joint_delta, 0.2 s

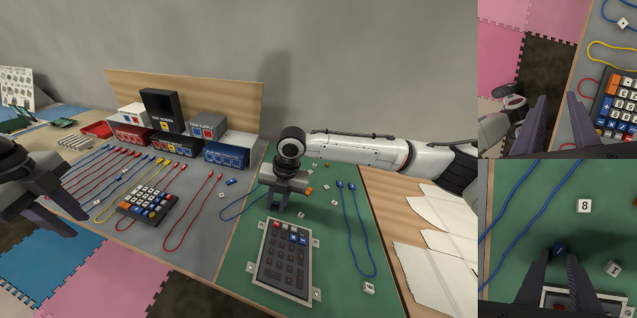R joints 83 42 -91 105 84 -86 90, 447 -179 13, 0 0 -100, -46 -89 0, 28. L joints 92 70 -80 114 -84 100 -51, 398 336 126, 0 0 -100, 100 -9 0, 29. Torso joints 296. Base. Head -8 39. Camera 155 -12 476, 77 -11 -63, -14 -99 0

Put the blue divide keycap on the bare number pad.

R501500501500501499500472 B500500500
